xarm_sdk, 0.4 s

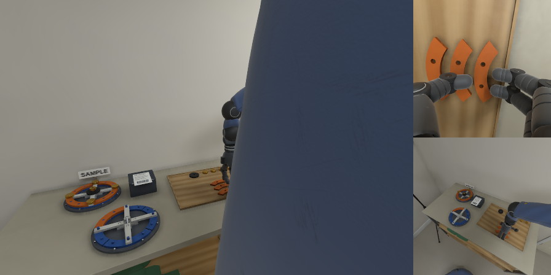R 680 -289 34, -1 0 -100, -98 18 1, 29, tips 0 -27 159, 15 25 160, -15 25 160. Base. Camera 64 229 491, 82 -51 -26, -53 -85 -1
arm.set_servo_cartesian([680.2, -288.6, 34.4, 179.7, -0.1, -100.4])
arm.set_gripper_position(162)
arm.move_thumb(0.0, -26.9, 158.6)
arm.move_index(15.2, 24.7, 159.8)
arm.move_middle(-15.2, 24.6, 160.0)
base.move(0.0, 0.0, 0.0)

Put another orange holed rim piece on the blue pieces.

arm.set_servo_cartesian([681.1, -286.9, 33.9, 179.7, -0.1, -100.4])
arm.set_gripper_position(165)
arm.move_index(15.2, 23.9, 159.8)
arm.move_middle(-15.2, 23.9, 159.9)
